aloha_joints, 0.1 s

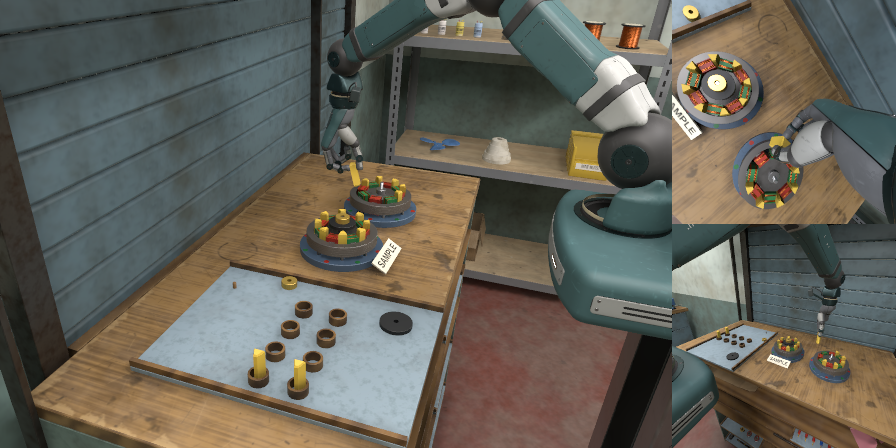R joints 26 46 77 58 -36, 553 -247 137, -60 -11 -80, 78 14 -61, 0, tips 16 42 123, 18 65 110, 7 44 74. Torso joints 656. Base. Camera 270 846 571, 25 -85 -46, -95 -30 3
[0.450, 0.796, 1.338, 1.014, -0.630, 0.00, 0.016, 0.042, 0.123, 0.018, 0.065, 0.110, 0.007, 0.044, 0.074, 0.656, 0.000, 0.000, 0.000]

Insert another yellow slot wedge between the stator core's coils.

[0.504, 0.877, 1.212, 1.053, -0.850, 0.01, 0.018, 0.052, 0.119, 0.018, 0.060, 0.108, 0.006, 0.044, 0.074, 0.656, 0.000, 0.000, 0.000]
